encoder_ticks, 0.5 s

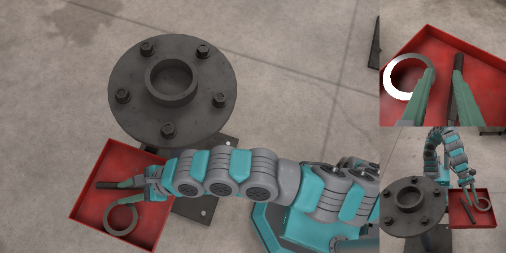R joints 2 2 -18 19 55 16 154, 653 282 853, 69 33 -64, 44 -90 2, 30. Torso joints 210. Camera 434 361 1666, 14 -36 -92, -93 -36 -1
2073,2072,1846,2261,2669,2235,3797,30,210

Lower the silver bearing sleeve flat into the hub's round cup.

2127,2106,1859,2188,2624,2318,3822,27,210
